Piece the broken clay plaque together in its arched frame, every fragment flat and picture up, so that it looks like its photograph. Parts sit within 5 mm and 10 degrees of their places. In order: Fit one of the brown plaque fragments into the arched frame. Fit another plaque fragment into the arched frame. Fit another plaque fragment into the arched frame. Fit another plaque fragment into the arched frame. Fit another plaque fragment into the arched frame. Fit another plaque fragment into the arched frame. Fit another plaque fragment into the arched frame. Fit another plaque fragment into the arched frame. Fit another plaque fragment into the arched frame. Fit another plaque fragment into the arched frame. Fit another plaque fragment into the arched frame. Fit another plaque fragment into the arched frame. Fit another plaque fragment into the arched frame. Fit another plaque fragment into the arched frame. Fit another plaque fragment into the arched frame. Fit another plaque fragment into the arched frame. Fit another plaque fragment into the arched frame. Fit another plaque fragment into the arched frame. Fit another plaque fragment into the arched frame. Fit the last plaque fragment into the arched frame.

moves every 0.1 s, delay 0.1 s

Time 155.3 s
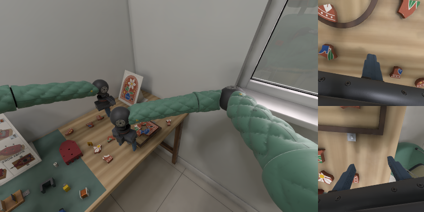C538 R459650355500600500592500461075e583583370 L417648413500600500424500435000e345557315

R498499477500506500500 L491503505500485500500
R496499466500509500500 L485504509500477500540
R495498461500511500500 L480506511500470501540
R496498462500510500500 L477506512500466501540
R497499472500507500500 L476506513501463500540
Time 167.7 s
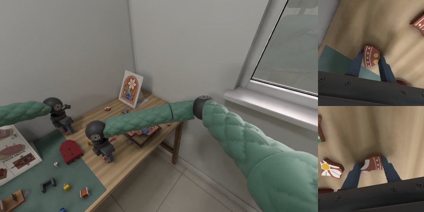C538 R432664347500600499583499445049e556595369 L356664393501600500596500472037e320562279

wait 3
R501490499
R501480499
R501470500501499500500
R502466501500497500500
R502469506500491500500
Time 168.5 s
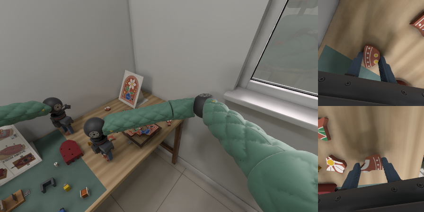C538 R432658347500600500584500445049e556592370 L356664393501600500596500472037e320562279

R504477512500483500500
R506486518500475500500
R507494522500469500500e505487503
R508498524500466500500e505487503
R507499524500465501500
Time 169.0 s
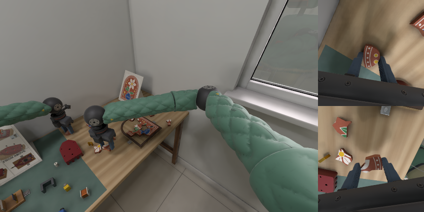C538 R434648356500600500599500484049e559581373 L356664393501600500596500472037e320562279

R507498524500465501500
R507498524501465500500
R508498524501465500500
R508498524500465500500
R508499524500466500500
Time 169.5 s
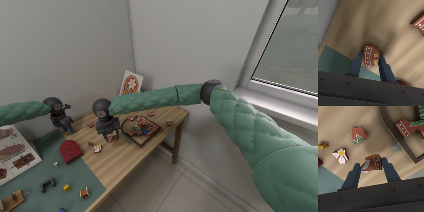C538 R437648368500600500592500540049e563576373 L356664393501600500596500472037e320562279

R507498524500465500500
R507498524500465500500
R507498524500465500500
R508498524500465500500
R508498525501464501500
